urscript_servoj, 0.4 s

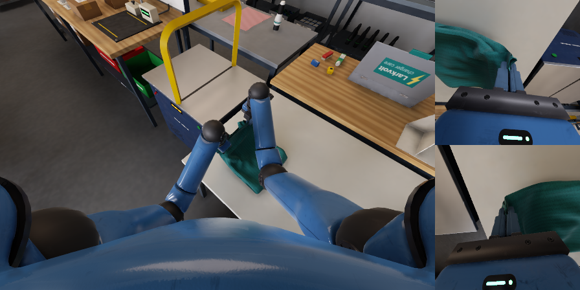R joints -7 28 87 -3 -106 -130, 620 -163 111, 16 -3 -99, -70 -71 -9, 6. L joints -31 11 113 -1 -106 -14, 472 -19 112, 27 -14 -95, 69 72 9, 7. Torso joints 667. Base. Head 0 60. Camera 97 0 776, 50 0 -87, 0 -100 0
servoj([-0.1181, 0.4972, 1.5157, -0.0511, -1.8576, -2.2631]) # right
rq_move(238) # right
servoj([-0.5496, 0.1845, 1.9706, -0.0231, -1.8452, -0.2404]) # left
rq_move(236) # left
set_torso([0.667])
set_base([0.000, 0.000, 0.0000])
set_head([0.0016, 1.0456])

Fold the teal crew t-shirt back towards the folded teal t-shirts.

servoj([-0.1185, 0.4944, 1.5110, -0.0521, -1.8487, -2.2626]) # right
rq_move(244) # right
servoj([-0.5495, 0.1817, 1.9661, -0.0230, -1.8379, -0.2404]) # left
rq_move(239) # left
set_torso([0.674])
set_base([0.000, 0.000, 0.0004])
